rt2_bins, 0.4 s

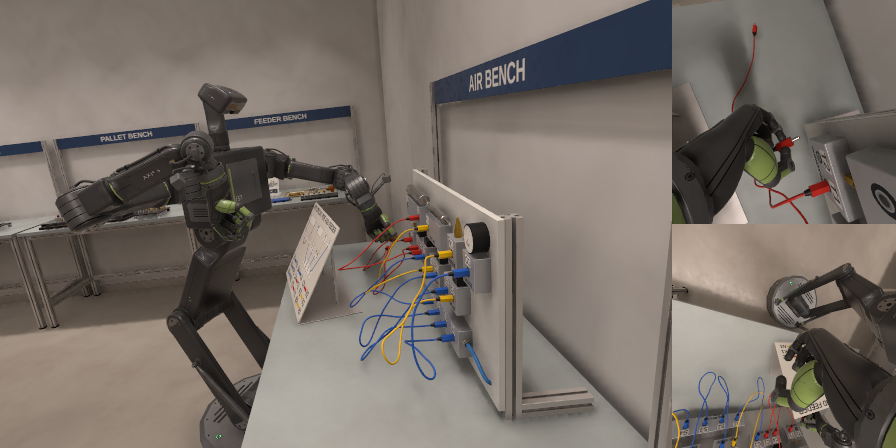R 375 -364 321, 67 28 -69, -73 12 -67, 15, tips 17 26 107, 17 68 108, 6 44 74, -10 40 66, -21 39 60. L 579 117 148, 66 -20 -72, 39 -74 56, 3, tips 18 -34 106, 19 -58 108, 6 -45 65, -10 -43 58, -22 -41 53. Base. Camera 968 -1085 554, -43 87 -25, 90 42 -11

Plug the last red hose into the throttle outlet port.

0 128 128 128 128 128 128 216 128 128 128 128 128 128 128 128 128 128 128 128 128 128 128 144 110 134 119 122 125 255 128 128 128 128 128 128 128 128 128 128 128 128 128 128 128 128 128 128
